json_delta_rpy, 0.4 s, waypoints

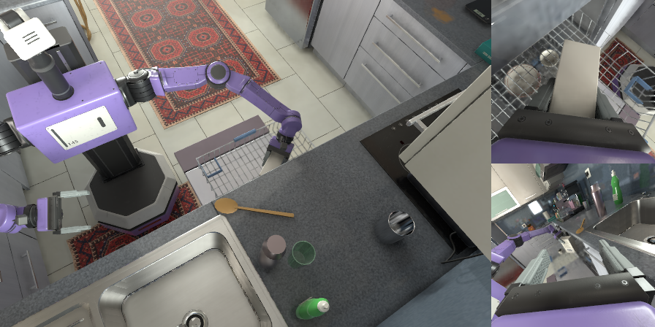R 448 -80 399, 35 93 -7, 89 -36 -27, 94. L 511 591 158, 34 -52 -78, -83 -56 1, 65. Camera 936 146 1318, -38 27 -89, 50 86 5

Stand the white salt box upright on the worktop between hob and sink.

{"right": {"position": {"x": -2.6, "y": -1.8, "z": 0.9}, "rotation": {"roll": 0.1, "pitch": -0.1, "yaw": -0.1}}, "left": {"position": {"x": -58.8, "y": -9.5, "z": 83.2}, "rotation": {"roll": 1.6, "pitch": 1.4, "yaw": 18.8}, "grip": 0.58}}
